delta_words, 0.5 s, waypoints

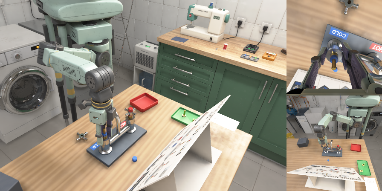R -115 594 590, 0 100 -2, 29 2 96, 38. Base. Camera 681, 3 56 83, 100 -6 0

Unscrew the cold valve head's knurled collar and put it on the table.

R left 1 near 3 ccw 24 close 9 B500500500
